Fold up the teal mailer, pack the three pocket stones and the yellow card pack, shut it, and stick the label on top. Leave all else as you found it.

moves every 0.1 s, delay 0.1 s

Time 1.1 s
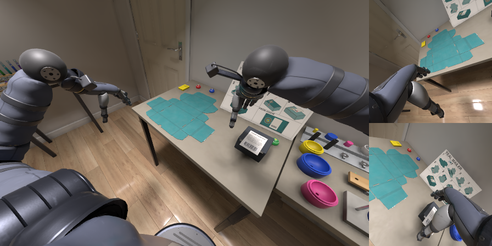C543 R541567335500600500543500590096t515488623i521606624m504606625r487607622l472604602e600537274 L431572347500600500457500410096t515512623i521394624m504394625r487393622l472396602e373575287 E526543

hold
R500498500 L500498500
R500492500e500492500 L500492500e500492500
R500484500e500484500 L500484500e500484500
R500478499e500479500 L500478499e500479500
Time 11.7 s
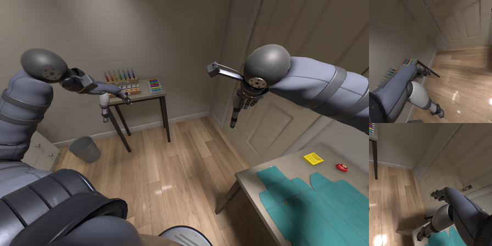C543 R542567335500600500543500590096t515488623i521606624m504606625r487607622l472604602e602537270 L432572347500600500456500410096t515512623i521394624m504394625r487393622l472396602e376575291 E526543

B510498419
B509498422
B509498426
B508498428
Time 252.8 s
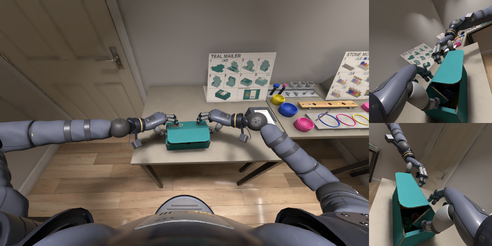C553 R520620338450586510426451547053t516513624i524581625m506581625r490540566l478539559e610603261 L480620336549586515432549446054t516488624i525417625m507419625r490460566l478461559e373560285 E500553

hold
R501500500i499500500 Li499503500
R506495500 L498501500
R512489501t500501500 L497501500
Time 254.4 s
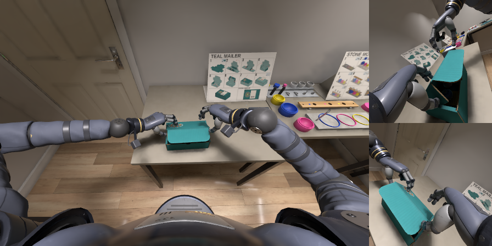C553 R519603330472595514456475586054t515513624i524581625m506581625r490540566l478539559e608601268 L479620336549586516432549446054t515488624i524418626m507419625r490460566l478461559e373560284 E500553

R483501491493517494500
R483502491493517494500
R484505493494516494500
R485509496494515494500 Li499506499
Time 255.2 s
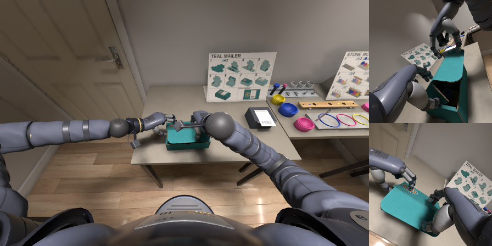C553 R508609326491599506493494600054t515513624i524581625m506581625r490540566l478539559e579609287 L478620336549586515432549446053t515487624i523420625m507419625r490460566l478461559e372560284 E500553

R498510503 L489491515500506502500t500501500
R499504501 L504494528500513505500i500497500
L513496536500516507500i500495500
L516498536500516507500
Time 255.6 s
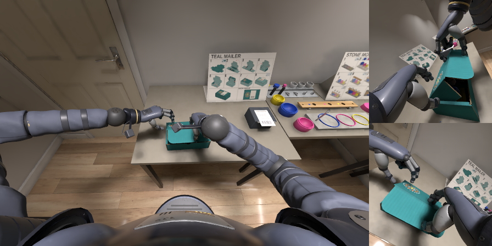C553 R507612327491599506493494600055t515512624i524581625m506582625r490540566l478539559e579611286 L476617344547588510424546455052t515487624i523422625m507419625r490460566l478461559e374555287 E500553

Rt499501500 L519502531499516507500
L522507526499516506500
Rm500499500 L525512522500516506500
L527516520500516506500
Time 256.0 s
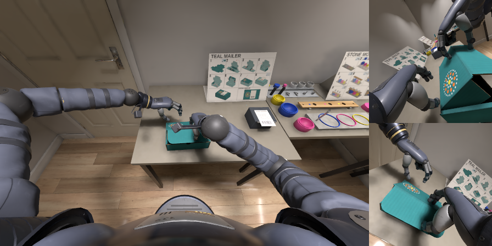C553 R507612327491599506493494600055t515512624i524581625m506582625r490540566l478539559e579611286 L484619356539592498411538474054t515488624i523419625m507419625r490460566l478461559e389550303 E500553

L528518518500516507500
L526519516500515507500
Rm500498500 L520524508500512505500
L513527499501508503500
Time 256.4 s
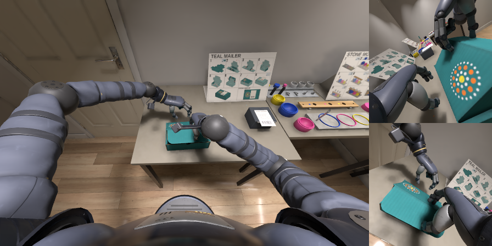C553 R507612327491599506493494600055t515512624i524581625m506582625r490540566l478539559e579610285 L494626362530595491405529494054t515488624i523419625m507419625r490460566l478461559e410554315 E500553

L506521494
L502511493
Rt499502500 L500504495500500500500
hold
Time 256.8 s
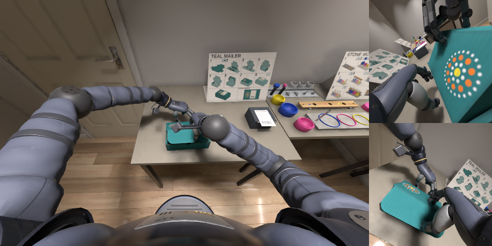C553 R507612327491599506493494600055t515512624i524581625m506582625r490540566l478539559e579610285 L497635360527596489404527501054t515488624i523419625m507419625r490460566l478461559e416560316 E500553

hold
hold
Rm500498499
Li501500501
L500500499
hold
Rt500502500 Li501500500
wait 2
R500505503507500500500m499498501e509500495
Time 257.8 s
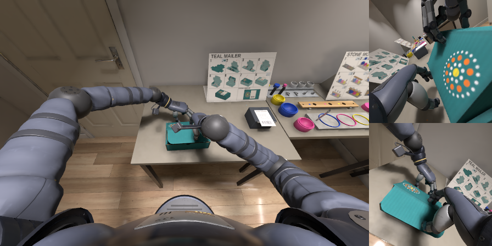C553 R507612327491599506493494600054t515512624i524581625m506581625r490540566l478539559e579611285 L497635360527596489404527501054t515488624i524419626m507419625r490460566l478461559e416560316 E500553

R500510506513500501500e515501489
R500512509510500501500m500500501
R499512513
R499512517496500500500
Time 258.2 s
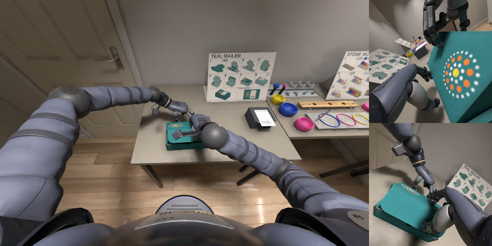C553 R507616330490598518493482598055t515511624i524581625m506580626r490540566l478539559e583611283 L497635360527596489404527500054t515488624i524419626m507419625r490460566l478461559e416560316 E500553

R499511517492501499500
R500509509496501500500t501504500
R501509500502500500500t501505500m500500499 Li501499499
R501509495506500501500t501506500
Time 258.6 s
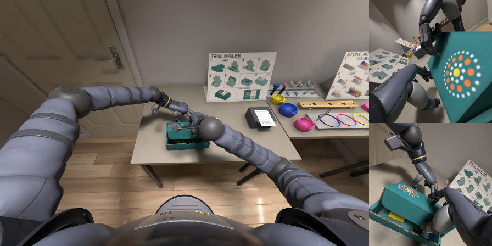C553 R507619335491599512493488599057t515510624i524581625m506581626r490540566l478539559e582610284 L497635360527596489404527500054t515488624i524419626m507419625r490460566l478461559e416559316 E500553

R501509493506500501500
R501508493505500500500t500505500i499498500m500497500
R500508493504500500500t500508500i499495500m500493500r500500498l501500498
R500508493t500507500r500500497
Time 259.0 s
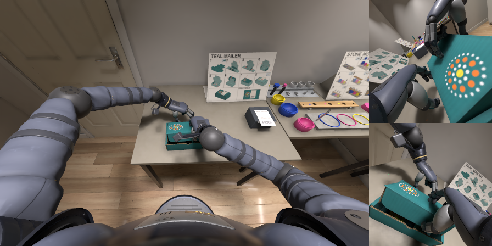C553 R507622333490598519493480598058t515511624i524582626m507584625r490540566l478539559e585612279 L497635360526596489404527501054t515488624i524419625m507419625r490460566l478461559e416560316 E500553

R500508494499500500500l501500497 Li500500501
R500508497492500499500t500507499m500493499r500500497
R500507499484500499500r500501498l500501498
R500507500482500499500e491495513
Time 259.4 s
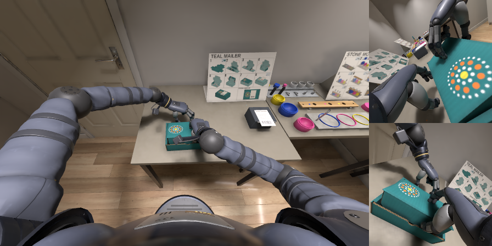C553 R507624331490598519493481598057t515511625i524581626m507585625r490540563l479539556e585613278 L497635360526596489404527501054t515488624i524419625m507419625r490460566l478461559e416560316 E500553

R500508500482500499500t501509500m499492500r500501499
R500508500483500499500t501511500r500501498l500500499
R500509500482500499500t501512500i500497500m499491500
R500508501483500499500t500511499i500498499m500491499r499501498l500501498
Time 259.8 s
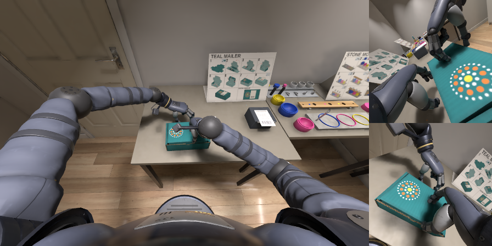C553 R507625330492600496493503600055t515511625i523578626m507585625r490541561l479540555e581612283 L497635360527596489404527501054t515488624i524419626m507419625r490460566l478461559e416560316 E500553

R500506502486500499500t499494500i501504500m500501501r500499503l500499503
R500504500491500500500t499492500l500499503
R500503499496500500500i501506501m500506502r500499503
Ri500506500r500500502l500500502
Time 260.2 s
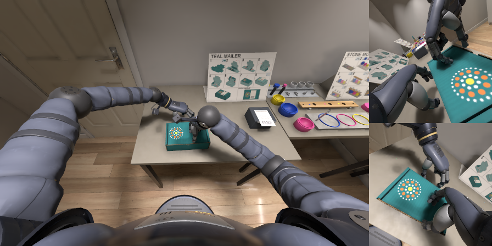C553 R507627330493597478493522597049t515514624i524578625m506578624r490541563l478539557e578611286 L497635360527596489404527501054t515488624i524419626m507419625r490460566l478461559e416560316 E500553

Ri500506500m500505502r500500502
R501501500t500506500i500497500m500499501r500500503l501500502 L499498501t500496500i500504500m500504500
R510486499500500501500t500512500i500494500m500491501 L496487506t500495500i500505500m500505500
R521470499502500502500t500503500i500499500m500500501e521485507 L491475510500500501500t500495500i500505500
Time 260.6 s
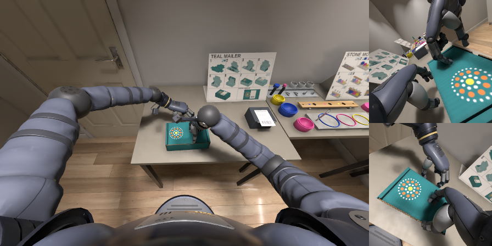C553 R507626330493597477493522597048t515515624i524578625m506579625r490541565l479539559e578611286 L497634360527596489404527501050t515486624i524420626m507421625r490460566l478461559e416559316 E500553

R536470500507499504500t501509499i500496500m500496499r500500499l500500499e544479496 L490467507502499507500t500496500i500504500m500504500
R547482503512499507500t501516497i499491499m500493498r500500497l500500497e560484473 L490466498503498513500t500495500i500503500
R554493504514499509500t500503500i500495500m500495500r500499500l500500501e563490451 L488470489503498516500t500498500
R555497504515498509500t500498501i500497500m500496501e558491439 L484477481503498517500t500494499i500504499m500503499
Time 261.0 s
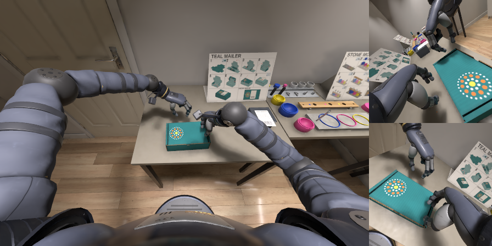C553 R523616331485598490491509599026t515529623i523570625m506571624r490541564l479539558e594604282 L492621362515599492401515500040t515480624i524425626m507426625r490460566l478461559e414546316 E500553

R554499505515498509500t500501500i500498500m500499500r500500501l500500501 L481486476503497517500t500501500i500500499m500500501
R553499506515499509500t500498500i500499500m500499500r500500501l500500501 L479492473503497516500i500499500m500499501e496461489
R554499506515499509500t500498500 L479496472503498516500e497468489
R553499506515499509500 L481498474503498515500t500501500e500472490
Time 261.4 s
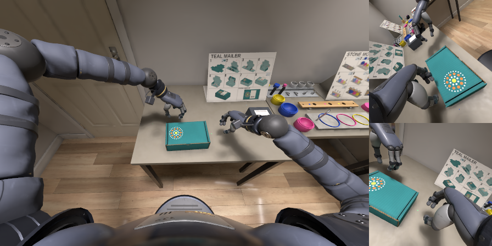C553 R543616334474596508489489599026t515528624i523568625m506569625r490540566l479539559e617596256 L484616353494600496400493496038t515480624i524426625m507426626r490460566l478461559e412526312 E500553

R547499506513499508500 L488499483501499510500e502482494
R541499505512499506500l500500499e522445473
R536500505511499506500e517446484
R533501505510498506500e510461488 L500501501500500500500
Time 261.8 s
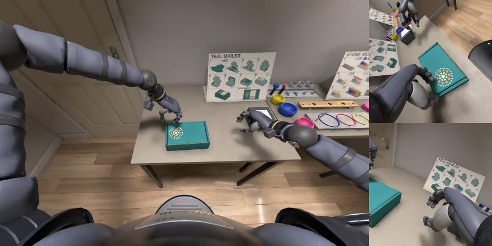C553 R565615337463589528490466594030t515524624i523569625m506569625r490540566l479539560e631574237 L478615346479598499402479494040t515481624i524425625m507425626r490460566l478461559e412518310 E500553

R533501504509498506500
R536501503510499506500
R543505504512499507500
R549509505513499508500e500496498
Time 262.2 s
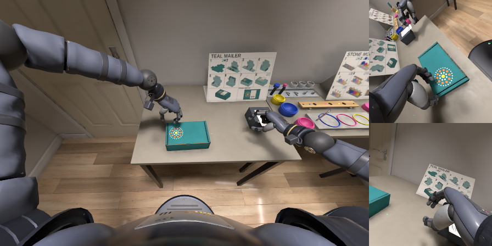C553 R580614340454580539492452587030t515524624i523569625m506569625r490540566l479539559e634560233 L478615346479598499402479494040t515481624i524425625m507425626r490460566l478461559e412518309 E500553

R545512504513499508500e499507501
R539513503512499507500e498515503
R539515503510499506500e496523503
R543517504509499505500e494530505
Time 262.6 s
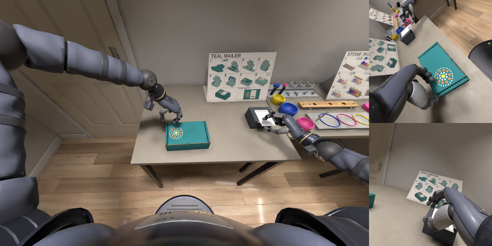C553 R599619342446566552496436577030t515524624i523569625m506569625r490540566l479539559e634561233 L478615346479598499402479494040t515481624i524425625m507425626r490460566l478461559e412518309 E500553

R540517504507499504500
R523511503
hold
hold
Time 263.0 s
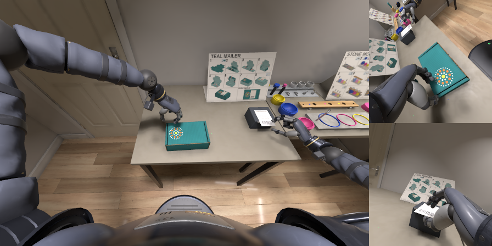C553 R611625343442559556498430571030t515524624i523569625m506569625r490540566l479539559e631572235 L478615346479598499402479494040t515481624i524425625m507425626r490460566l478461559e412518309 E500553

hold
hold
R499509504
R496517508500501501500
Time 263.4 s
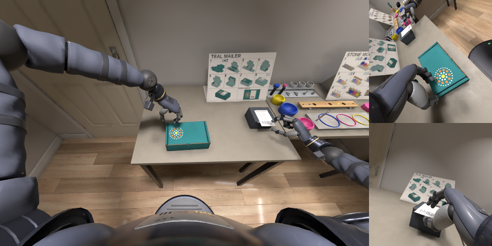C553 R611625344442559556498430572030t515524624i523569625m506569625r490540566l479539559e632572236 L478615346479598499402479494040t515481624i524425625m507425626r490460566l478461559e412518309 E500553

R494515514
R494506516500500500500
R496498510
R499495501t500503500i501497500m500496500
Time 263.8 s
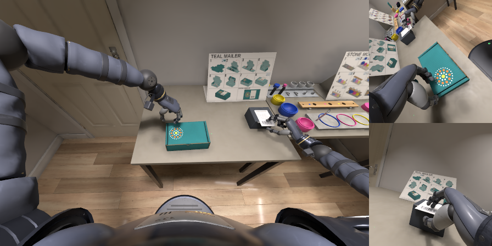C553 R609630349442558557499430571030t515524624i523569625m506569625r490540566l479539559e629580239 L478615346479598499402479494040t515481624i524425625m507425626r490460566l478461559e412518309 E500553

R500495497t500504500i501496500
R500497497i500496500m500495500
R500499498t500503500i500496500m500495500
Rt500503500i500496500m500495500
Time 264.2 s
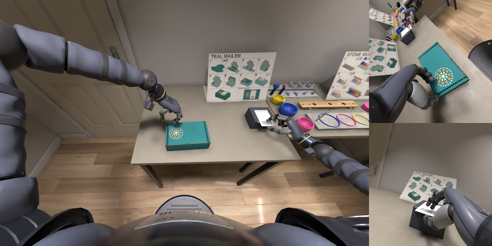C553 R609628349442559557499430572023t515527624i524565625m506565625r490540566l479539559e629579239 L478615346479598499402479494040t515481624i524425625m507425626r490460566l478461559e412518310 E500553

Rt500503500i500496500m500495500
Rt500503500i500496500m500495500
Rt500503500i500496500m500495500
Rt500503500i500496500m500495500
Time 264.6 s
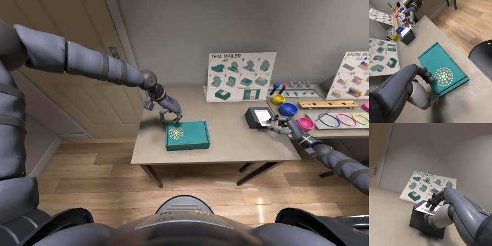C553 R609628348442559557499430572013t515531624i524560625m506558625r490540566l479539559e629579238 L478615346479598499402479494040t515481624i524425625m507425626r490460566l478461559e412518309 E500553

Rt500504500i500495500m500500499
Rt500505500i500495500m500500499
R500500501t499500500i500495500
R500495503t500501500
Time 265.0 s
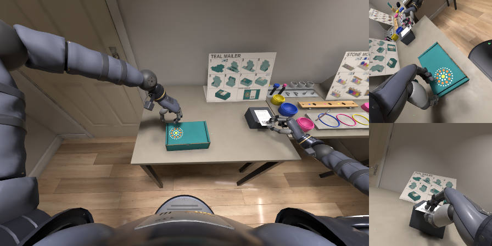C553 R609628348442559557499430572009t515533624i524555625m506558625r490540566l479539559e630578238 L478615346479598499402479494040t515481624i524425625m507425626r490460566l478461559e412518310 E500553

R499490506t500508498i499498499m500496499r500501499
R499485509499500500500t501518494i498495497m500493497r500500497l501500497
R499482512498500500500t501523492i498493496m499491496
R500478515498500500500t501516494r500500497
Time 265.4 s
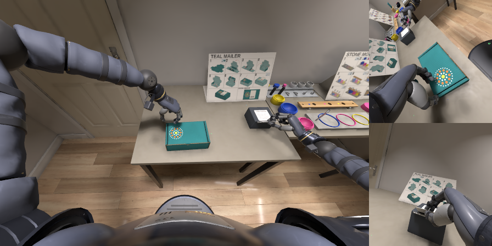C553 R609624350442559556499431572000t517538623i523551624m506555624r490540565l479539559e630576239 L478615346479598499402479494040t515481624i524425625m507425626r490460566l478461559e412518310 E500553

R500474516498500500500i498490496r500500497l501500497
R500471516497500500500i497488495
R500468516496500500500t500513495m500495498r500500497
R499465512496500499500r499500497l500500498
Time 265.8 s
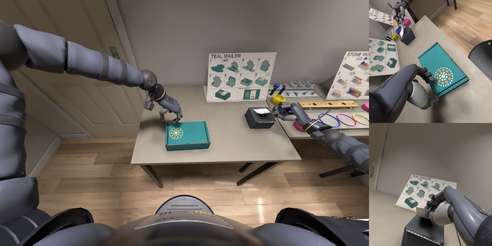C553 R609614356442561554499433575000t517541622i523552624m505552623r491540561l480539555e632570242 L478615346479598499402479494040t515481624i524425625m507425626r490460566l478461559e412518309 E500553

R496465507497501499500t501514494i498490496m500494497
R479473499499501500500r500501497l500501498
R460484493
R449493490500501500500
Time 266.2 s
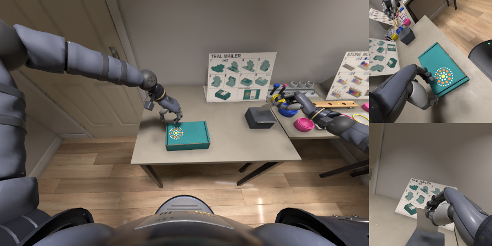C553 R606600359443564552499437577000t516541623i523551624m506552623r490540558l479539553e634560243 L478615346479598499402479494040t515481624i524425625m507425626r490460566l478461559e412518309 E500553

R447497490r499501499l500501499
R448500490500501500500
R449502490
R449503490i497490495r500502499l500501499
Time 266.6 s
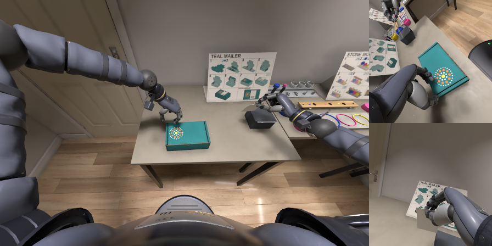C553 R581599355444564552501437578000t516541623i524551624m506552623r490541557l479541551e634561240 L478615346479598499402479494040t515481624i524425625m507425626r490460566l478461559e412518309 E500553

R448504490500501500500
R448504490
R448504490500501500500
R448504490500501500500e464556502
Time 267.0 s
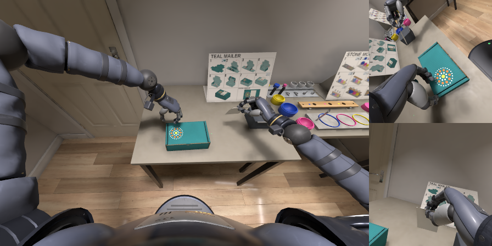C553 R559601351444564553502437578000t516541623i523551624m506552623r490543556l478542550e626586237 L478615346479598499402479494040t515481624i524425625m507425626r490460566l478461559e412518309 E500553

R448504490500501500500e460552504
R448503490500501500500e457548505
R448503490500501500500e454544506
R448503490e451539505
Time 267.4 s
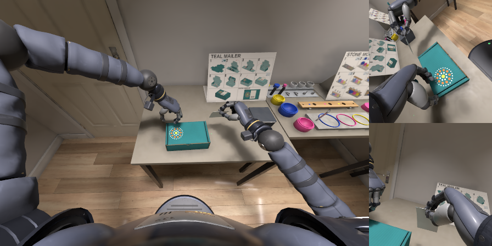C553 R539602347445564554503437577000t516541623i523551624m506552623r490543556l478542550e609609239 L478615346479598499402479494040t515481624i524425625m507425626r490460566l478461559e412518309 E500553

R448504490500501501500e448534503
R448504490
R452504490500501500500
R470502494
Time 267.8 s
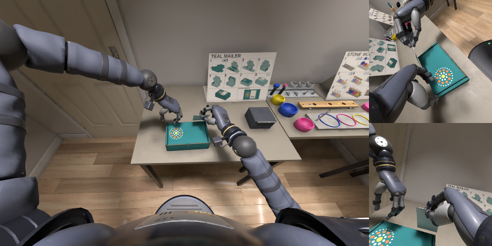C553 R517603343446563555504437577000t516541623i523551624m506552623r490543556l478542550e587624240 L478615346479598499402479494040t515481624i524425625m507425626r490460566l478461559e412518309 E500553

R489501497
hold
hold
L500500500
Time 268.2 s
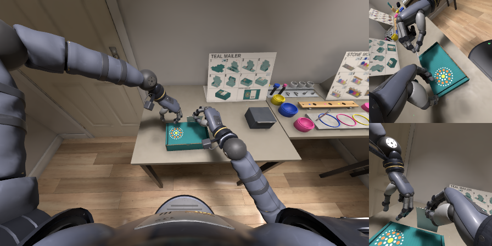C553 R509604341446563555505437577000t516541623i523551624m506552623r490543556l478542550e578627240 L478615346479598499402479494040t515481624i524425625m507425626r490460566l478461559e412518309 E500553

hold
R500505500
R500513500
R500518497501500500500
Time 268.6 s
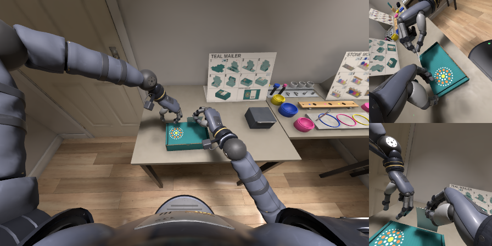C553 R509605341446564555505437577000t516541623i523551624m506552623r490543556l478542550e578627239 L478615346479598499402479494040t515481624i524425625m507425626r490460566l478461559e412518309 E500553

R500518491503500500500
R501517487505500500500i498490496 L507501501e503504503
R501517484506500500500 L519502504e510510508
R501517484507500499500 L528504506e519511511
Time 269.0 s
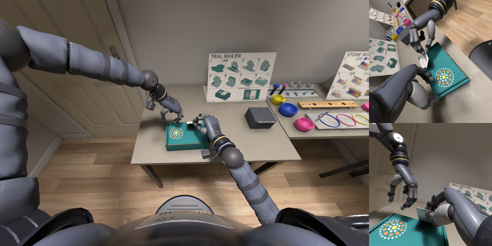C553 R510613338446561558505433574000t515540623i523550624m506551623r490543556l478542550e578627230 L480616346479598499402479494040t515481624i524425625m507425626r490460566l478461559e413519310 E500553

R502519485507500499500 L531504507
R501519486506500500500t503516494 L531507507
R500519487506500500500 L529511505
R500518491 L526516504e519519509
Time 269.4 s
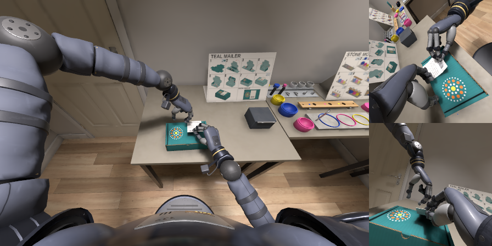C553 R510621331447555564504426567000t515540623i523550624m506551623r490543556l478542550e574626217 L493618349479598498402479494040t515481624i524425625m507425626r490460566l478461559e422523314 E500553

R500516494 L523520503e512527509
R500510497 L516520502e507526507
R500505499 L507516500e502518504
L501510499e498512502
